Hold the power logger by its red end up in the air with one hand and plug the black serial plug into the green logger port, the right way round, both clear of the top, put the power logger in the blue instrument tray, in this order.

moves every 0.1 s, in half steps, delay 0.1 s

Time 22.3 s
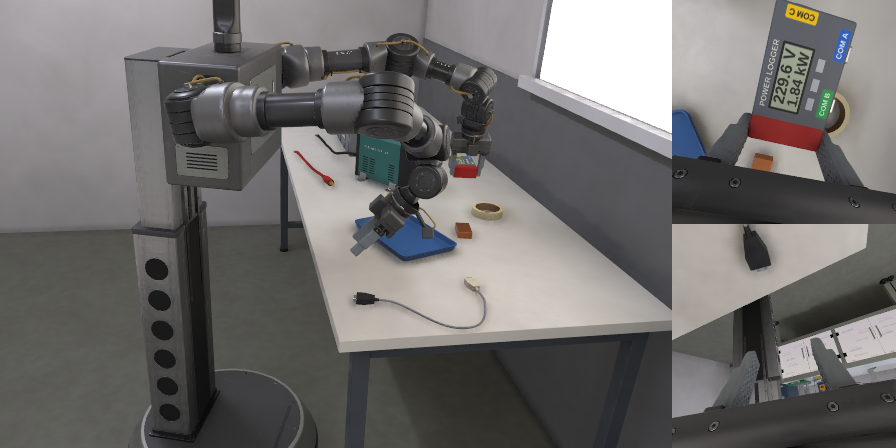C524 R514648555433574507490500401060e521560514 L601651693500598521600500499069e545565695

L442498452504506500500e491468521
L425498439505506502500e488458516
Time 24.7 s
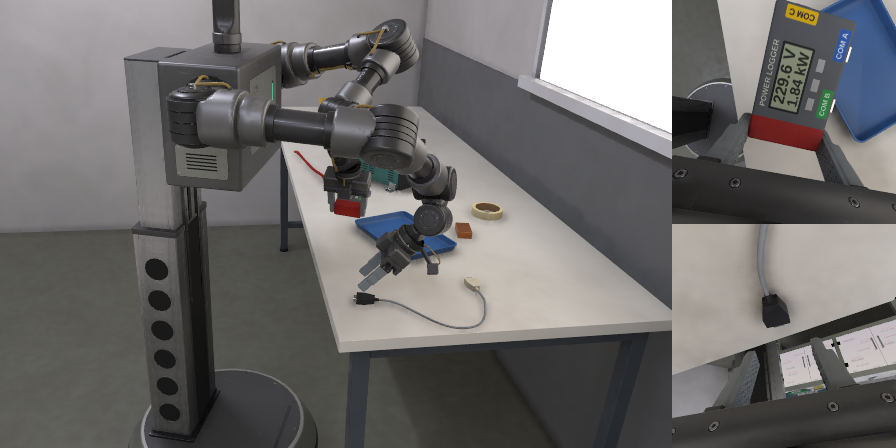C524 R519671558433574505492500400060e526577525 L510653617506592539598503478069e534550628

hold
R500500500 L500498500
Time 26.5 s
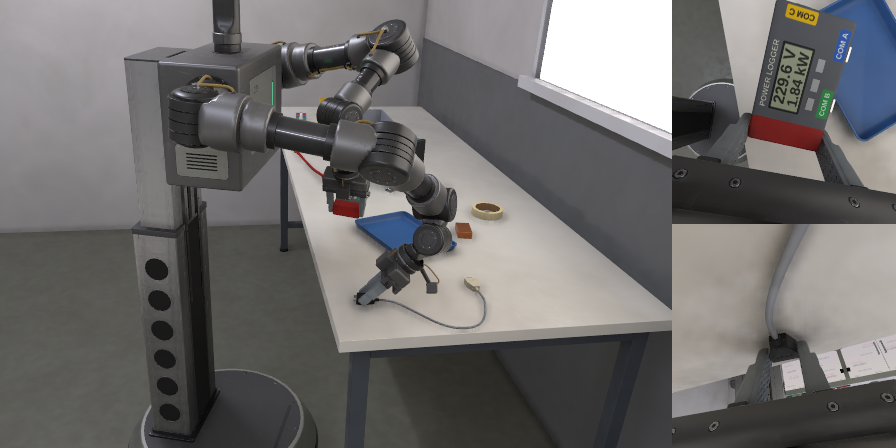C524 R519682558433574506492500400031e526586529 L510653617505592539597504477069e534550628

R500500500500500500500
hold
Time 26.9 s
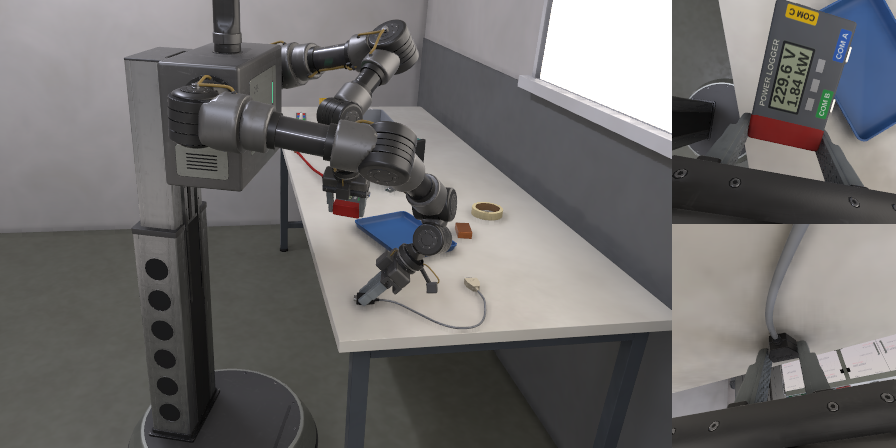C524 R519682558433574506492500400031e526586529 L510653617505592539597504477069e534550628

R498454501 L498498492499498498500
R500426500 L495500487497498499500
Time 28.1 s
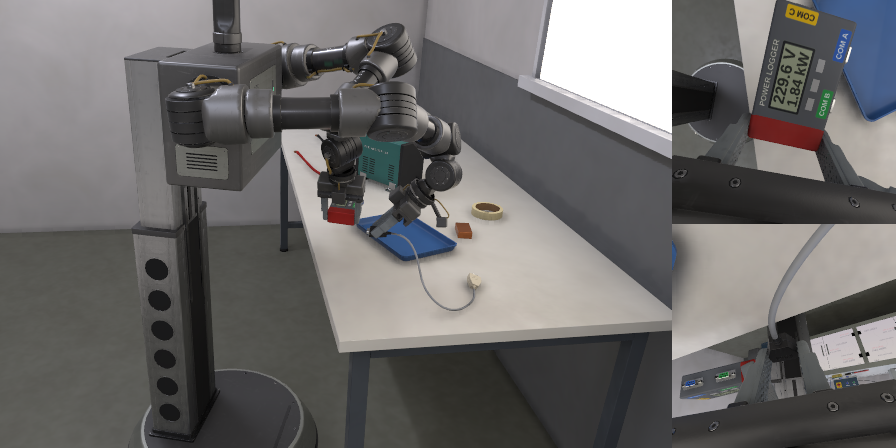C524 R528653593433573515485506401031e527570550 L507654606503595531598502483069e533552625

R516496592505506502500 L492500482497498499500
R505496563 L495500487497498499500
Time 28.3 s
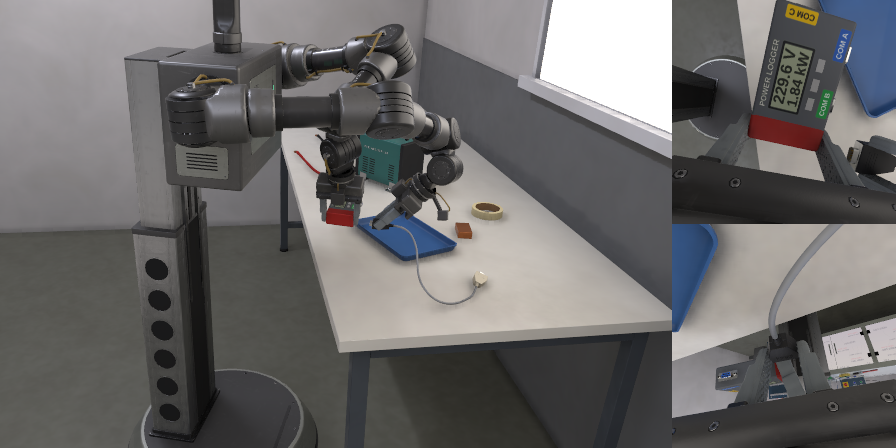C524 R530652603433572518483508402031e526572560 L506655604503595530599502483069e532552623

R494498535502502499500 L498500492
R494500515
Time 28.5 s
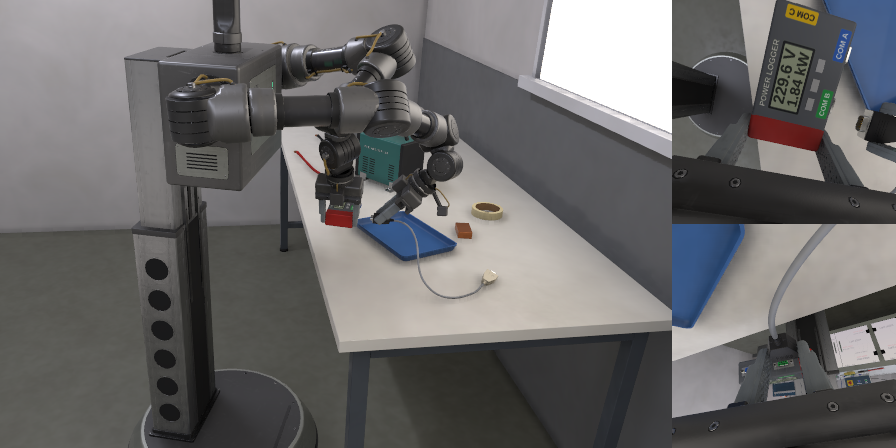C524 R529652608433572518482508402031e526573562 L506655604503596529599502484069e532552623

L498498496
hold
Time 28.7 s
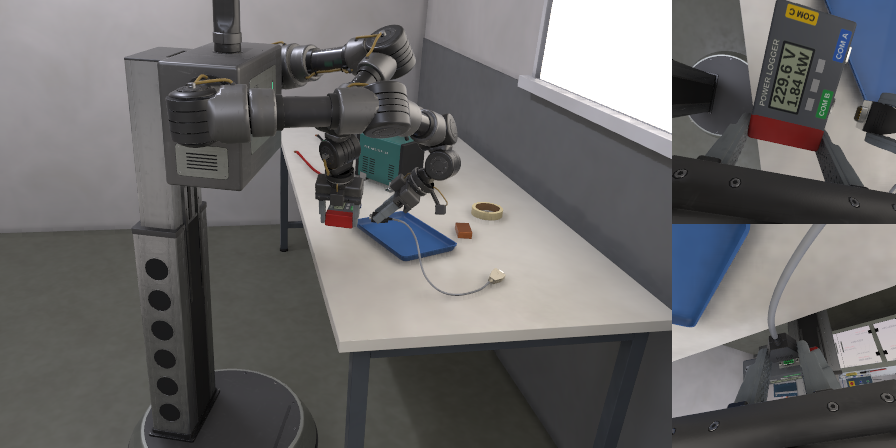C524 R529652608433572519482509402031e526573562 L506655603503596529599502484069e532552623

hold
hold
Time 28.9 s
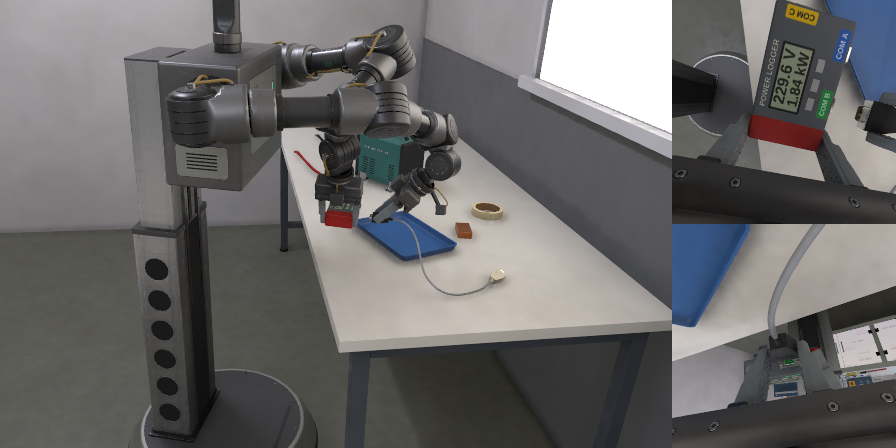C524 R529652608433572519482509402031e526573562 L506655603503596529599502484069e532552623

hold
R483500502
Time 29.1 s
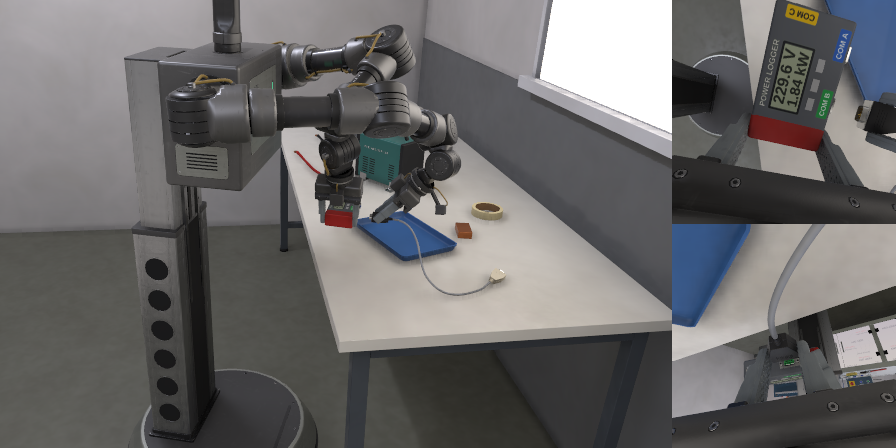C524 R529652608433572519482509402031e526573562 L506655603503596529599502484069e532552623

R469500506500502500500
R467498507
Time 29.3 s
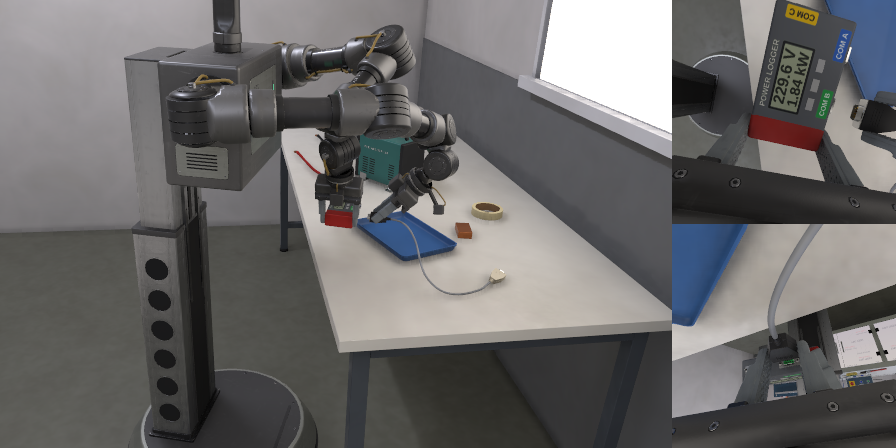C524 R526652609434572519481509402031e526574558 L506655603503596529599502484069e532552623

R475496505
R481498503
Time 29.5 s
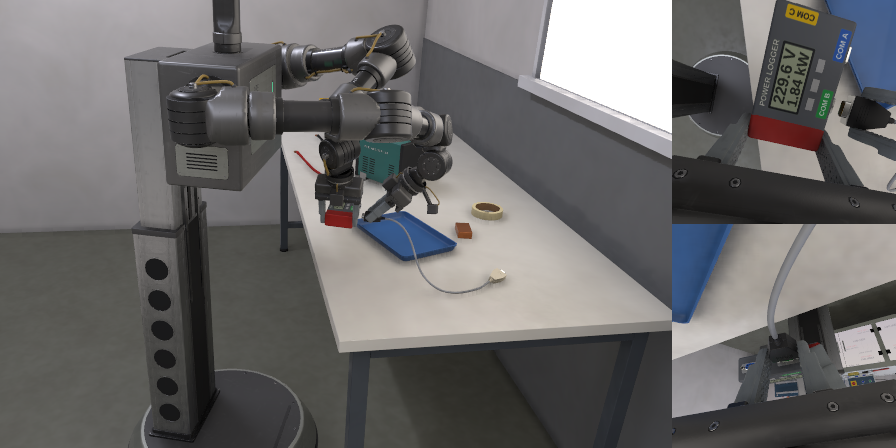C524 R523652609434572519481509402031e527575555 L506655603503596529599502484069e532552623

R484500504
R488498502e501496490 L503498501
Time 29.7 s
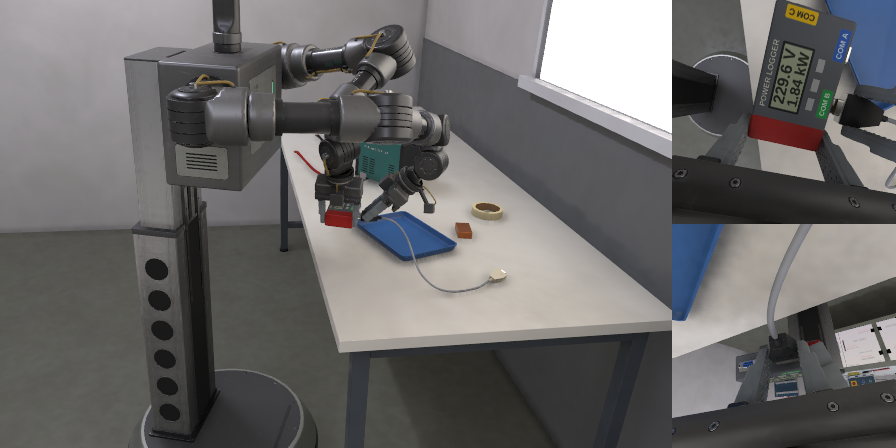C524 R522652610434572520481509402031e527576554 L505655603503596529599502484069e532552623

R489498501499500503500e501494497 L508498498500502500500
R487500501 L511500499501504497500
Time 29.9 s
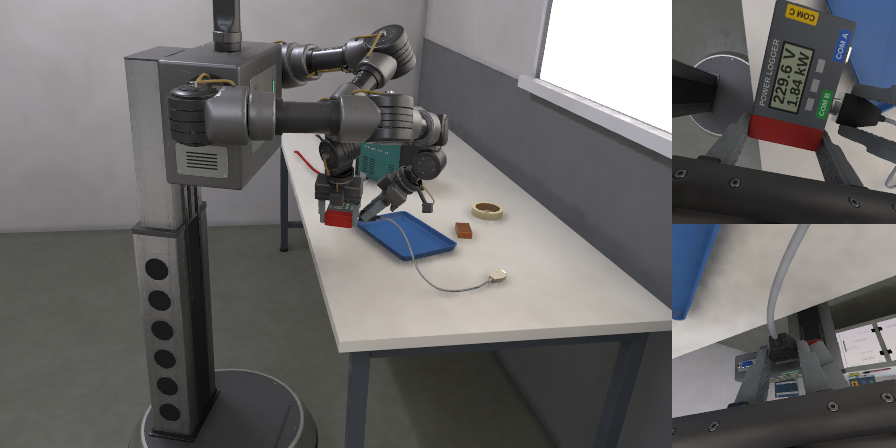C524 R522652609434573520480508402031e527575553 L505655603502596529599502484069e532552623

R481500503500498504500 L513500499500506496500
R480496504 L515498498
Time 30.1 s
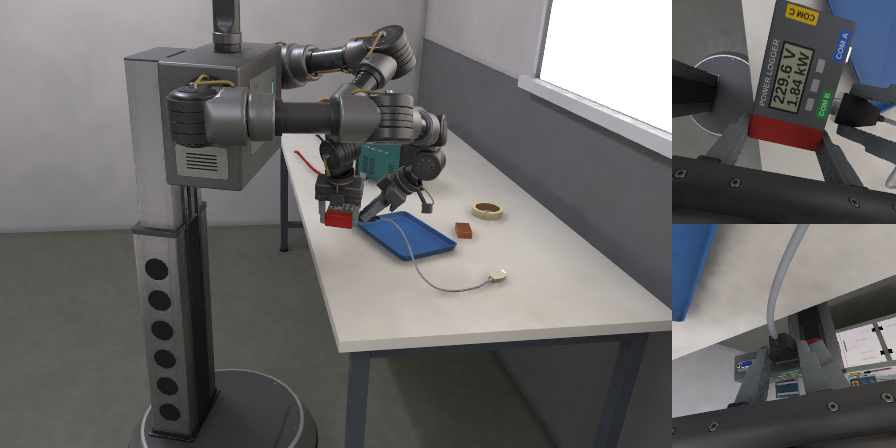C524 R521652609434573519480508402031e527575552 L506655603502595530599502484069e532552623

R476498506501498506500 L515498498500508496500
R478498505 L515500498
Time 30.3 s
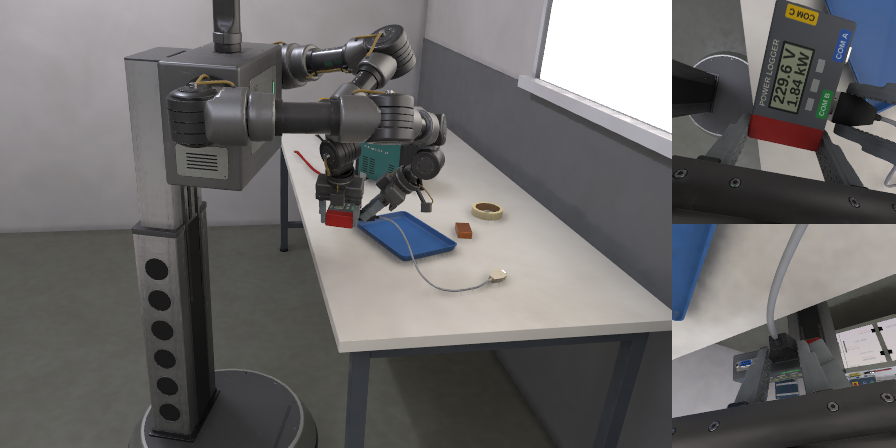C524 R521652610435573519480508402031e527575552 L506655603503595530599502484070e532552623

hold
R486500503 L512500500498504496500
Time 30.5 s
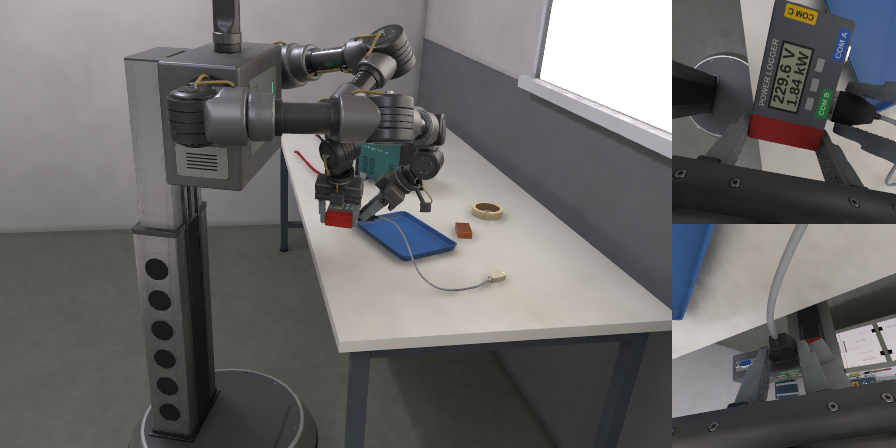C524 R521652609435573519481508402031e527575551 L506655603503595530599502483069e532552623

R490500503500498504500 L505500502499500498500
R496500502 L502500504499498498500
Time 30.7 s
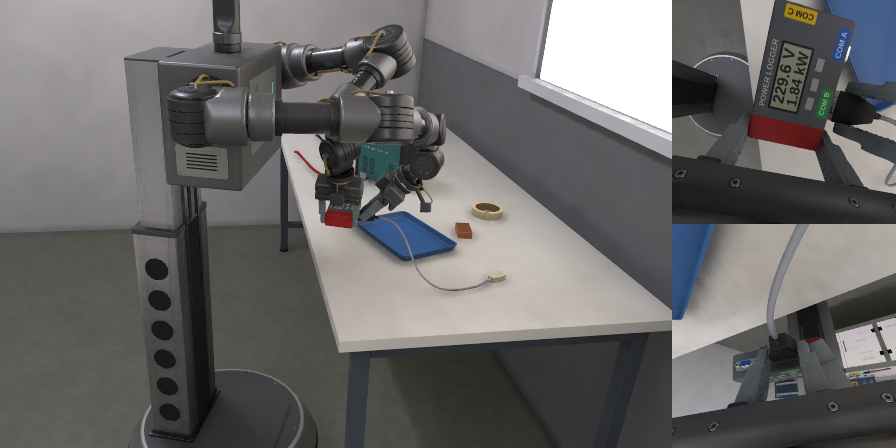C524 R520652610434573519481508402031e527575552 L505655603503596529599502484069e532552623

R503500501501500502500 L497500504500498500500
L495500503
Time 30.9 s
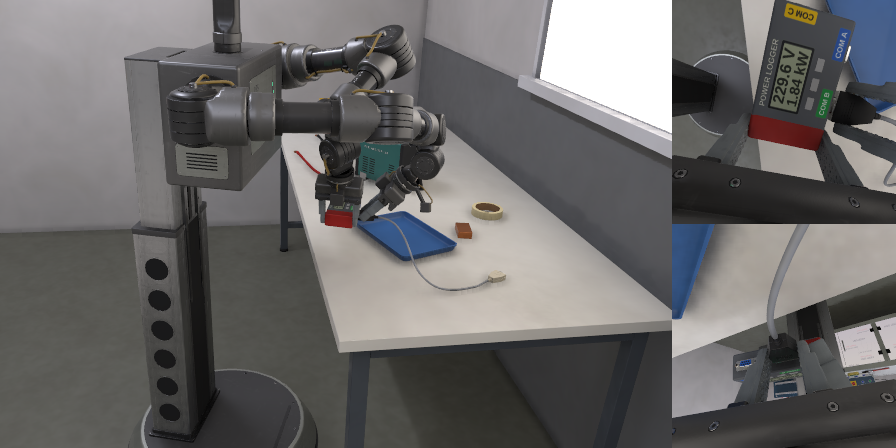C524 R520652610433572519481508402031e527575553 L506655603503596529599502484069e532552623

hold
R504498498499500498500
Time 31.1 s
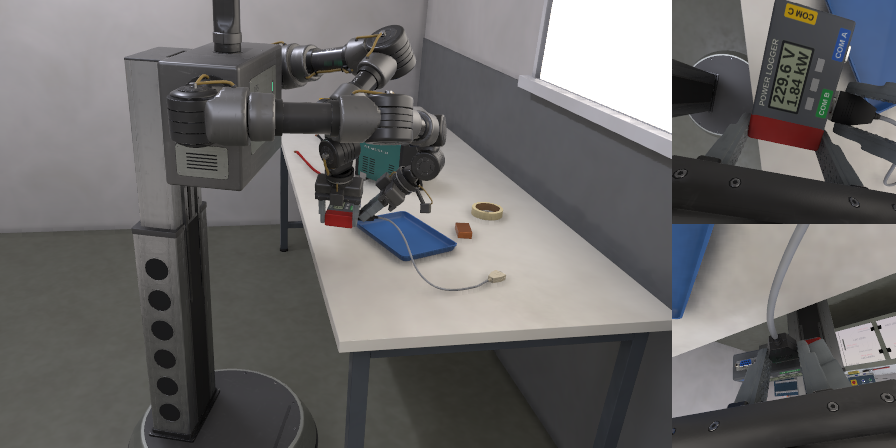C524 R520652610433572519481508402031e527576553 L505655603503596529599502484069e532553623

R504498498
L496498502
hold
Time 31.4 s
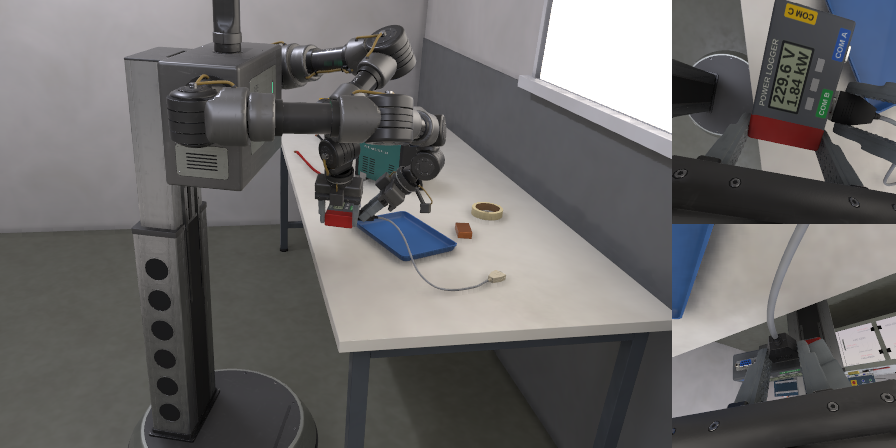C524 R520652610433572519481508402031e527575553 L505655603503596529599502484069e532553623

R501500497 L500498500
R499500498500500500512 Le496494497
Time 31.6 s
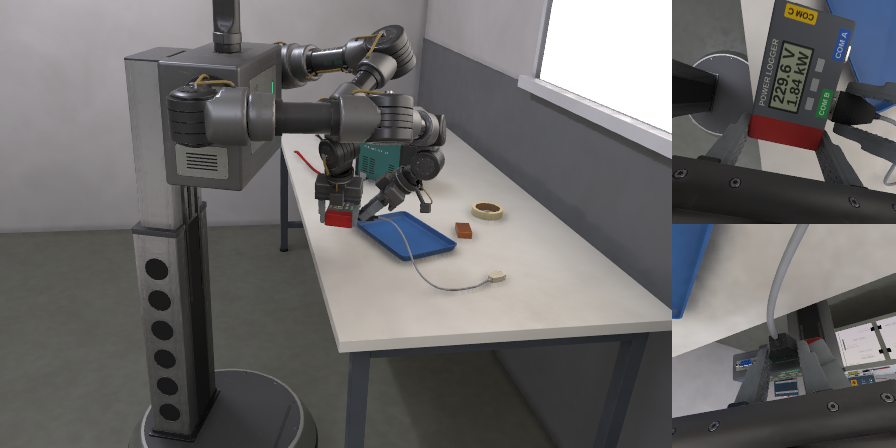C524 R520652610434572519481508402031e527575553 L505655603503596529599502484069e532553623

L501500502502500499500
hold
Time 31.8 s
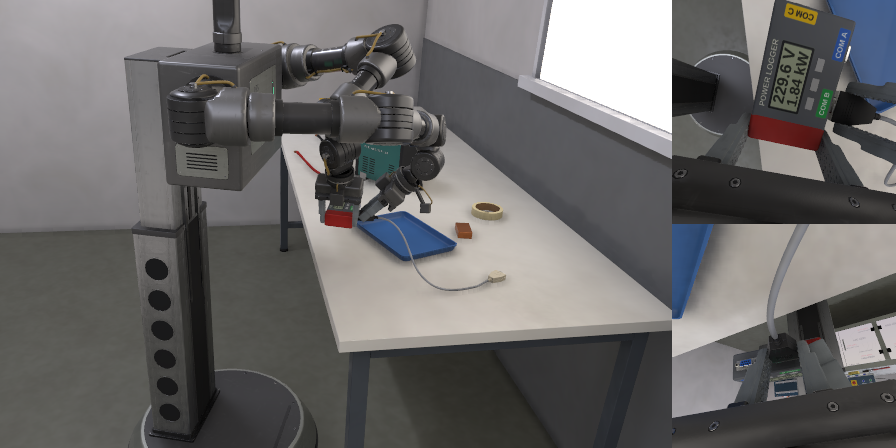C524 R520652610433572519481508402043e527576553 L506655603503596529599502484069e532552623

L500498500
R504494500
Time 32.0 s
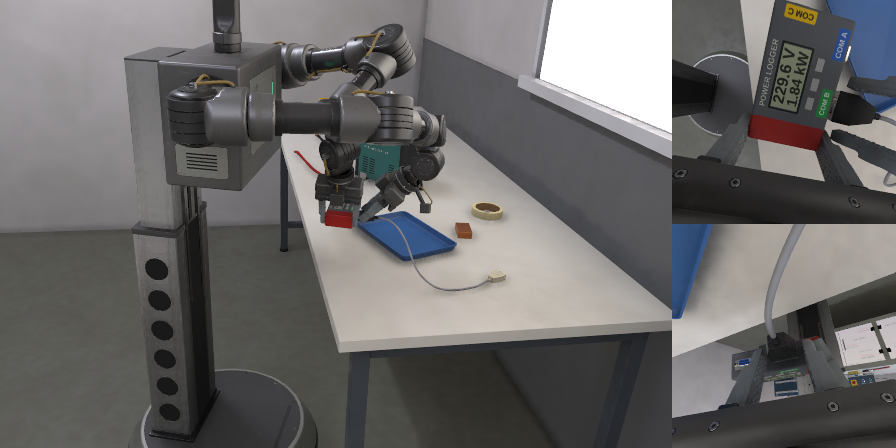C524 R520652610433572519481508402043e527576553 L506655603503596529599502484069e532552623

R511486496
R525472491 L500498504
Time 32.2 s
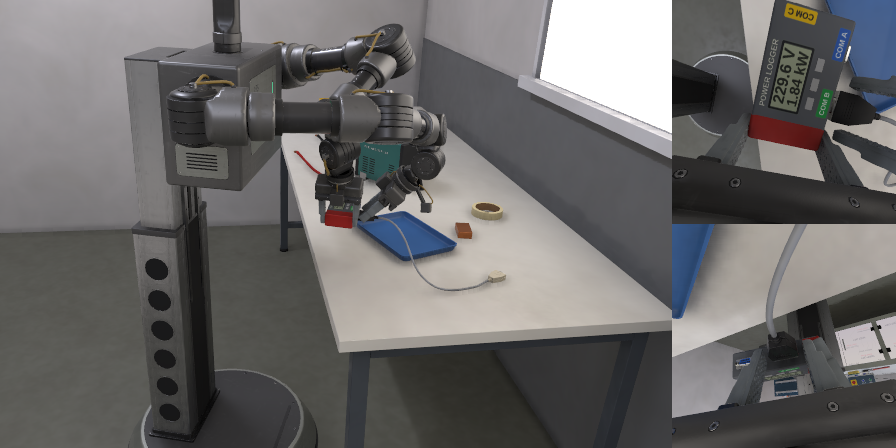C524 R521651609433572519481508402043e527574553 L506655603503596529599502484069e532552623

R539456488e496446523 L502500515500504500500
R546446475500500500517e494432517 L503502535500510500500
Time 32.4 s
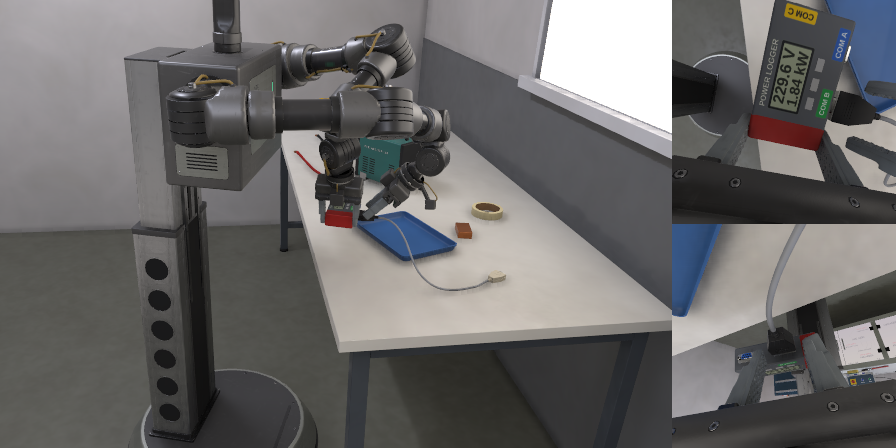C524 R525646608433572519481508402043e527569555 L506655604503596529599502483069e532552624

R542444456e496440500 L504506557500518500500
R532452441 L509510575500524500500
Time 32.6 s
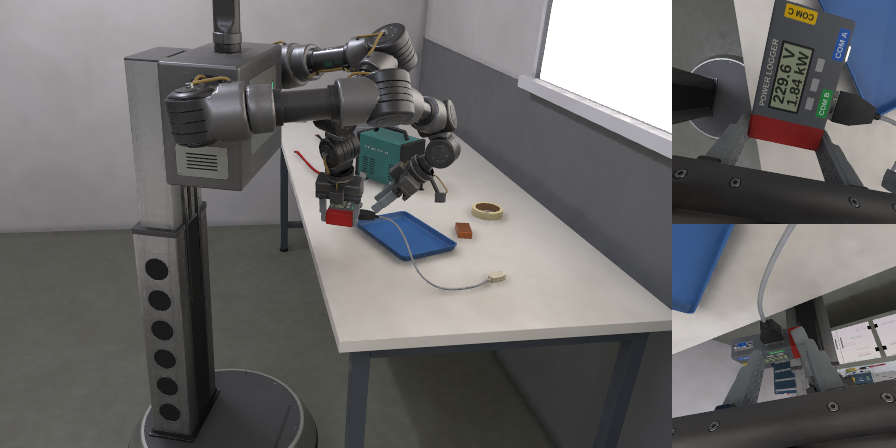C524 R530640604433572519481508402060e526563556 L506656610505596528597502477069e534552627

R522460433 L515514585498530501500
R516468441 L524516589498536501500
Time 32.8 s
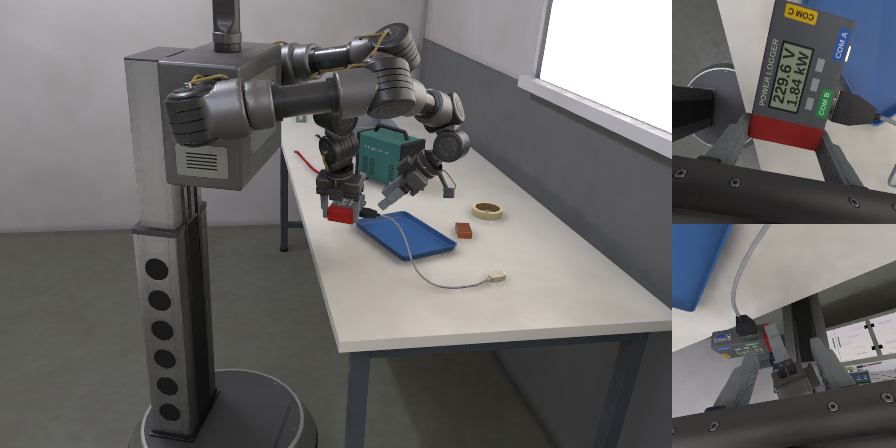C524 R533636597434572519481509402060e526558553 L508657619508596526594502467069e537553633

R511478457 L534518591498538501500
R505488477 L546520587498540501500
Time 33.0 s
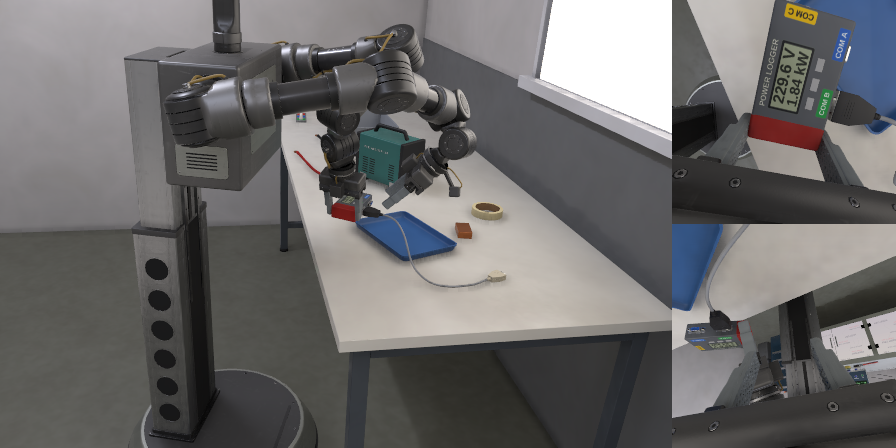C524 R534634592434572520481509402060e525555550 L511660628511597524588502453069e541554640

R500496491 L555524579498542501500
L566526566498544501500e526518602
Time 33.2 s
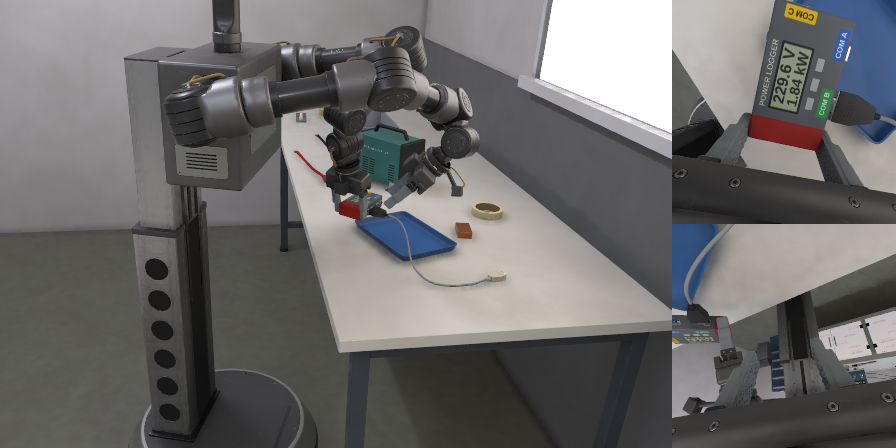C524 R534633591433572519481509402060e525555550 L517662637513597521580502440069e545557651

L579526552497546499500e521518612
L581524535497542499500e512518605
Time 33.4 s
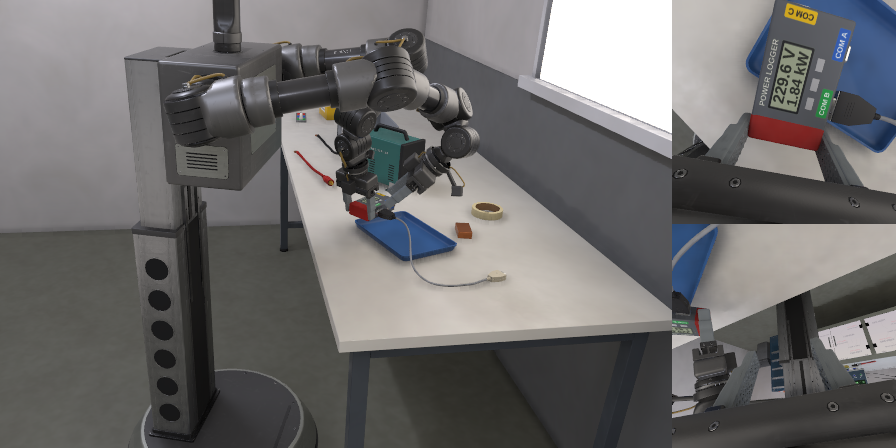C524 R534633591433572519481508402060e525555550 L525665643516597517568501427069e547559663

L575520520497536499500e505516588
L562514509499528498500
